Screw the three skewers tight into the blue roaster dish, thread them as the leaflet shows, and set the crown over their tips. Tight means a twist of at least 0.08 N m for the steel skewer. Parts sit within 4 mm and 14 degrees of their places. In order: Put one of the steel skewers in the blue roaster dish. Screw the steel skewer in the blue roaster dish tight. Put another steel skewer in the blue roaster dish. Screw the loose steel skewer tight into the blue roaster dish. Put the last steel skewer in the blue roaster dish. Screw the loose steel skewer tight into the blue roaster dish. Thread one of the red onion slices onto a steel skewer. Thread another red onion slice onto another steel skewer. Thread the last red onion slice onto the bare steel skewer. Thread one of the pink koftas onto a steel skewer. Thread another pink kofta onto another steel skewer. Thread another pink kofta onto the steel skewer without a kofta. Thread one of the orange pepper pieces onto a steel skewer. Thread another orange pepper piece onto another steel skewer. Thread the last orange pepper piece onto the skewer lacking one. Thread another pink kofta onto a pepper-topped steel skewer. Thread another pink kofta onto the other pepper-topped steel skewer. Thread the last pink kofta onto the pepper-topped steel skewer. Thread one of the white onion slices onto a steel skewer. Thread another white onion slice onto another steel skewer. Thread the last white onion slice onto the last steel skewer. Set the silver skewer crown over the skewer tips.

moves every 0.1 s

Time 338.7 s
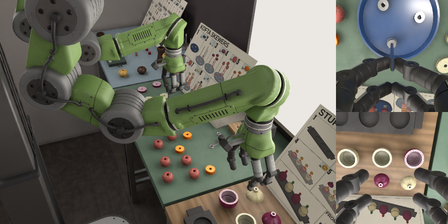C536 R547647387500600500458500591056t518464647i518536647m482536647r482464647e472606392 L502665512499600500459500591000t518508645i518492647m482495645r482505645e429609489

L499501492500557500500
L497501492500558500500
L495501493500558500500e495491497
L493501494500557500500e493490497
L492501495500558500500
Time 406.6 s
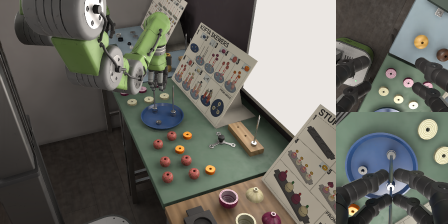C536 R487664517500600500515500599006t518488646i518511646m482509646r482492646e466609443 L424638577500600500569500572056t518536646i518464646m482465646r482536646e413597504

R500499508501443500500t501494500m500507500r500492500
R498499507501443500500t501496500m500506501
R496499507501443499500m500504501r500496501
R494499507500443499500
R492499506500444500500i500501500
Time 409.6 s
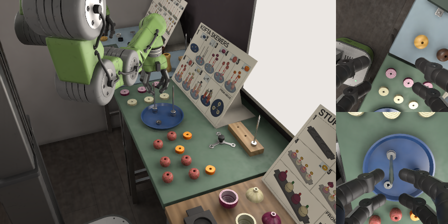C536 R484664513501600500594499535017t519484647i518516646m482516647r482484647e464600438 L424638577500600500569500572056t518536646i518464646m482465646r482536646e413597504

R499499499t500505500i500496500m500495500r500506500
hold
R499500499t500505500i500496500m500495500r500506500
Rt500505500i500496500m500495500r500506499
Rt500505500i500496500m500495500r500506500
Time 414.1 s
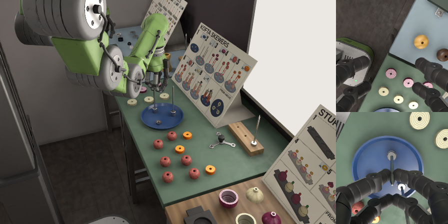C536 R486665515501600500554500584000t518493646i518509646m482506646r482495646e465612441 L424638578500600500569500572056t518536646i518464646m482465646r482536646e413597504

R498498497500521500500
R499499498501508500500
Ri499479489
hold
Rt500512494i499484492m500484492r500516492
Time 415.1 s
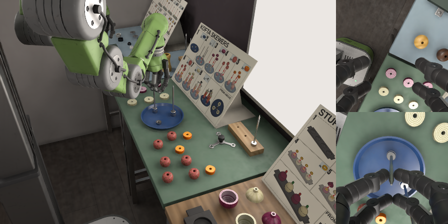C536 R486665515501600500559499581004t518490647i518511646m482508646r482493646e465612441 L424638577500600500569500572056t518536646i518464646m482465646r482536646e413597504

R503499505500451500500t500495500i500506500m500506500r500493500
R502500506500445500500t500493499i500507500m500507500r500492500
R500500507500444501500t500495500i500504501m500507501
R498499507501444501500r500495501
R497498507501444500500
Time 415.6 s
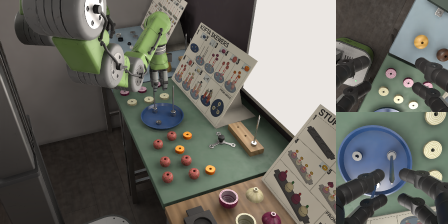C536 R487665519499600501467499594017t518484646i518517647m482515646r482485646e466608444 L424638578500600500569500572056t518536646i518464646m482465646r482536646e413597504

R495499505501444500500
R494499505500445500500
R494499503500453500500
R495499502501464500500
R496500499501479500500
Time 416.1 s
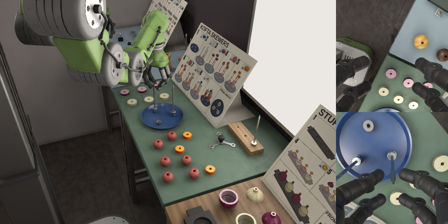C536 R485664522499600500408499540017t518484646i518517647m482516646r482484647e466606447 L424638578500600500569500572056t518536646i518464646m482465646r482536646e413597504

hold
hold
R500499499
Rt500503500i500497500m500497500r500503500
R499498499500500499500t500505500i500495500m500495500r500506500
R498498499499500498500i500495500
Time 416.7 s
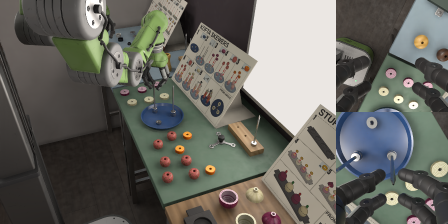C536 R484665522499600500404499528012t518486647i518515647m482514647r482486647e465606447 L424638577500600500569500572056t518536646i518464646m482465646r482536646e413597504

Rt500505500i500495500m500495500r500506500
R499499499t500505500i500495500m500495500r500506500
Rt500505500i500495500m500495500r500506500
Rt500499500i500494500m500495500r500505500
Rt500503499i500495498m500497499r500504498
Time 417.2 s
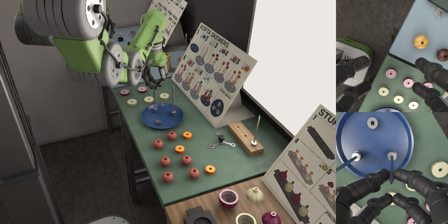C536 R484664522500600499404500528003t518490647i518509648m482507647r482494647e465605447 L424638577500600500569500572056t518536646i518464646m482465646r482536646e413597504

Rt500509495i500487493m500489494r500512493
Rt500516492i500480488m500481489r500520488
Rt500517491i500477487m500479488r500522487
Rt500516492r500521488
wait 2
R502498498501514500500
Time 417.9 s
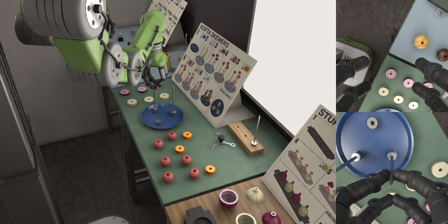C536 R484664522500600500405500530000t518492646i518508646m482506645r482496645e465605447 L424638577500600500569500572056t518536646i518464646m482465646r482536646e413597504

R504499497500529500500
R505499495500542500500
R505499494500550500500
R505499492500554500500
R504499491500555500500
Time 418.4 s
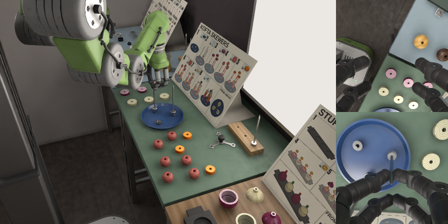C536 R487665520500600500458500591000t518492646i518508646m482506645r482496645e466607446 L424638577500600500569500572056t518536646i518464646m482465646r482536646e413597504

R502499490500556500500
R500499490501556500500
R498499490501555500500
R497499491500554501500
R496499493500547501500
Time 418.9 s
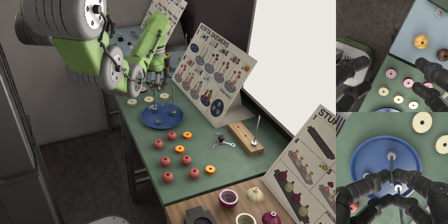C536 R486665515499600500554500584000t518492646i518508646m482506645r482496645e466611441 L424638577500600500569500572056t518536646i518464646m482465646r482536646e413597504

R496499494500536500500
R497499497500520500500
R499499498500508500500
hold
hold
Rt500512495i500483492m500485492r500516492
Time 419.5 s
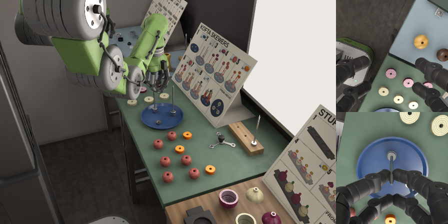C536 R486665514500600500573500568000t518492646i518508646m482506645r482496646e465612440 L424638578500600500569500572056t518536646i518464646m482465646r482536646e413597504

R500500499500499500500t500504499i500494498m500495498r500506498
R500500500500496500500t500499500i500501500m500501500r500499500
R500501500499492499500m500501500r500499500
R500502500498487498500t500499500i500502500m500501500r500498500
R501503501498482497500t500498500i500502500m500502500r500498500
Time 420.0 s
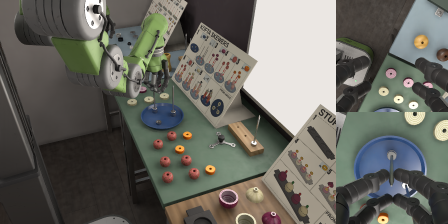C536 R486665515502600499563500578004t518490647i518510647m482508646r482493646e465612441 L424638577500600500569500572056t518536646i518464646m482465646r482536646e413597504

R501503503497473495500t500494500i500506500m500506500r500493500
R500504504497464493500t500487499i500511500m500512500r500487500
R500504505497458491500t500488500i500512500m500513501r500485501
R499507504498456489500t500492500r500489500
R497509503500457487500m500506500
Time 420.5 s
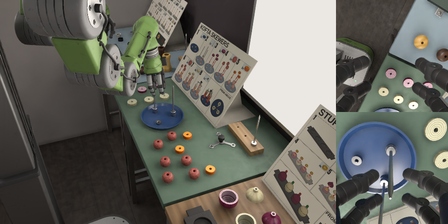C536 R487668518518598500498500600030t518476646i518522647m482521647r482478647e462611442 L424638578500600500569500572056t518536646i518464646m482465646r482536646e413597504

R496512502503458485500m500503500r500497500
R496513502506458484500
R495513501508458484500
R495514499510458485500
R495514498512459487500
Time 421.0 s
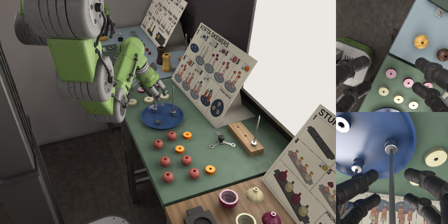C536 R485675520532589533429500570031t518476647i518523647m482523647r482477647e456622425 L424638577500600500569500572056t518536646i518464646m482465646r482536646e413597504

R496512498512464490500
R497511497511471493500
R498515498507483497500
R500520498504494499500
R500521500502499500500
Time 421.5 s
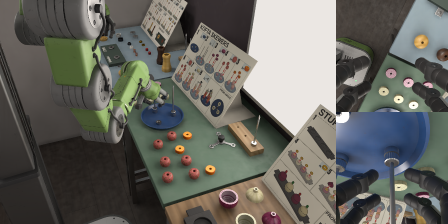C536 R484682520524581553409500541031t518476647i518523647m482523647r482477647e455627411 L424638577500600500569500572056t518536646i518464646m482465646r482536646e413597504

R499520499
R499512498
hold
R500500498
hold
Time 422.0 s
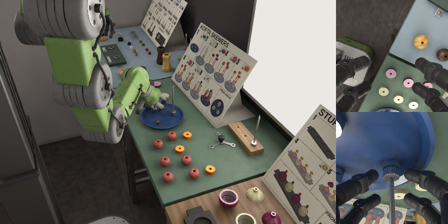C536 R484688520524581554409500541031t518476647i518523647m482523647r482477647e455627411 L424638577500600500569500572056t518536646i518464646m482465646r482536646e413597504

Rt500503500i500497500m500497500r500503500
R500500500t500505500i500495500m500495500r500505500
R501500500i500495500r500505500
Rt500505500i500495500m500495500r500505500
Rt500505500i500495500m500495500r500505500
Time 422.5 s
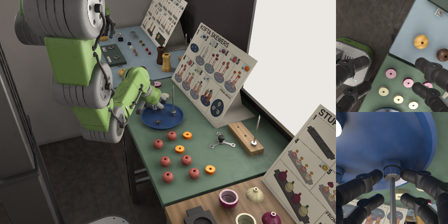C536 R484689521524581554409500542021t518481647i518519647m482519647r482481647e455627412 L424638578500600500569500572056t518536646i518464646m482465646r482536646e413597504

Rt500505500i500495500m500495500r500505500
Rt500505500i500499500m500495500r500505500
Rt501500500m500495500r500505500
Ri500500499m500495500r500505500
R499500499m500495500r500505500
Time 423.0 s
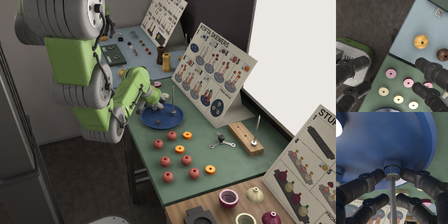C536 R484688521524581554409500542018t519484647i518518647m482512647r482488647e455627412 L424638577500600500569500572056t518536646i518464646m482465646r482536646e413597504

Rm500495500r500505500
Rm500495500r500505500
Rt500502499i500498499m500499499r500502499
Rt500512495i500484494m500486492r500514492
Rt500521490i500471486m500474483r500527483
Rt500527486i500463479m500466477r500534477
Rr500532478
Rm500468478
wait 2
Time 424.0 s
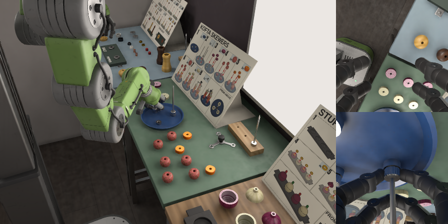C536 R484689521524581554409500541013t519486646i518515646m482505644r482495645e455627412 L424638578500600500569500572056t518536646i518464646m482465646r482536646e413597504

R500499498500504500500
R500499498500509500500
R500499498499514500500
R500499498499517500500
R500499498500519500500
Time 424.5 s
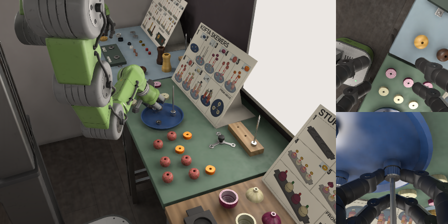C536 R485689520533581548418500557013t519486646i518515646m482505644r482495645e454626414 L424638578500600500569500572056t518536646i518464646m482465646r482536646e413597504

R499498498501519499500
R499498498500519499500
R499498498500518500500
R499499498500518500500
R499499498500519500500
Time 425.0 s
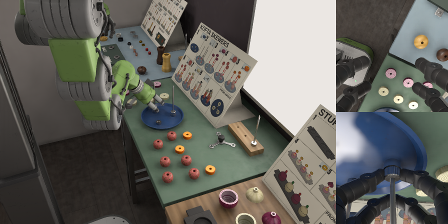C536 R485689520547581536439500579013t519486646i518515646m482505644r482495645e453624422 L424638578500600500569500572056t518536646i518464646m482465646r482536646e413597504

R499498498500519500500
R499498498500518500500
R499499498500515501500
R499499499500512501500
R499499499500507500500
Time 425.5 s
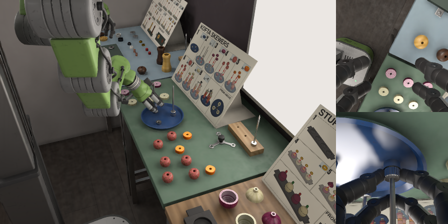C536 R486689519556581519468500595013t519486646i518515646m482505644r482495645e451620431 L424638578500600500569500572056t518536646i518464646m482465646r482536646e413597504

R499498499500503500500
hold
hold
R499499499500503500500
R499499499500506500500
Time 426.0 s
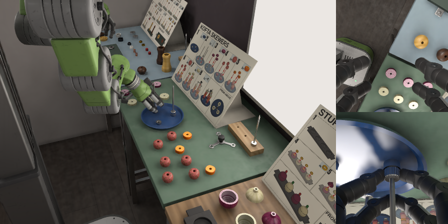C536 R486689518557581517471500596013t519486646i518515646m482505644r482495645e451620433 L424638577500600500569500572056t518536646i518464646m482465646r482536646e413597504

R499499499500510500500
R499499499500512500500
R499498498500511500500
R499498498500508500500
hold
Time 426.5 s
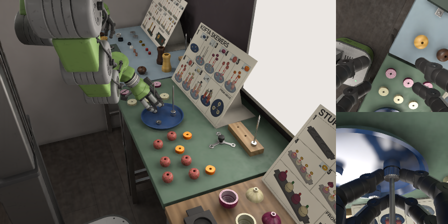C536 R486689518559581507487501599013t518486646i518515645m482505644r482495645e451616440 L424638578500600500569500572056t518536646i518464646m482465646r482536646e413597504

R499498499501502500500
hold
hold
R499499499500503500500
R499499499500506500500
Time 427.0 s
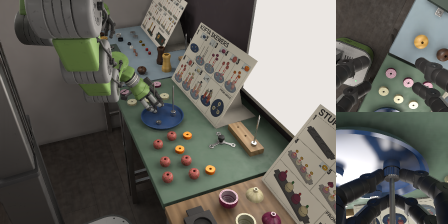C536 R486689518559580506490500599013t518486646i518515645m482505644r482495645e450615441 L424638577500600500569500572056t518536646i518464646m482465646r482536646e413597504

R499498498500508500500
R499498498500508501500i499466480
hold
hold
Rt500520490i499473487m500475485r500525485
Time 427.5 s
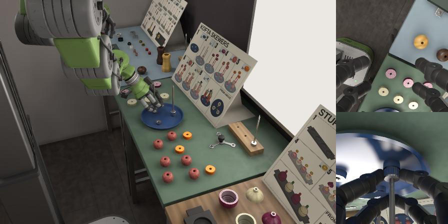C536 R486689518559581500500501600013t518486646i518515645m482505644r482495645e450613444 L424638578500600500569500572056t518536646i518464646m482465646r482536646e413597504

R499498499t500507497i500490497m500491496r500509496
R499498499500494500500t500499500i500500501m500501500r500499500
R499499499500486500500t500499500i500501500m500501500r500499500
R499499499500478500500t500499500i500502500m500501500r500499500
R499499499501473500500t500499499i500502499m500501499r500498499
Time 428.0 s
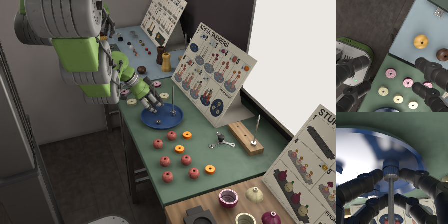C536 R485689518558581510481501598018t518483647i518517646m482507645r482493646e451618437 L424638578500600500569500572056t518536646i518464646m482465646r482536646e413597504

R499499499501471500500t500495500i500506500m500507500r500493500
R500500499500471499500t500491500i500509500m500514501r500486501
R500500500500471499500t500494500m500514501r500486501
R499500501501471500500t500498500i500504500m500510501
R499500500501475500500i500499501m500505501r500495501
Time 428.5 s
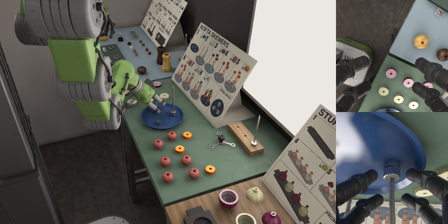C536 R485689520545581538434501575034t518475647i518525646m482521646r482479646e453625419 L424638577500600500569500572056t518536646i518464646m482465646r482536646e413597504

R499499499501481500500r500497501
R499499499501490500500i500498500
Ri500499500m500501500
R500500499500499500500
hold
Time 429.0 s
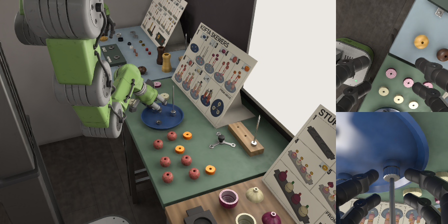C536 R484688520537580546422500563031t518476647i518523647m482523647r482477647e454626415 L424638577500600500569500572056t518536646i518464646m482465646r482536646e413597504

hold
hold
hold
Rt500505500i500495500m500495500r500506500
hold
Rt500505500i500495500m500495500
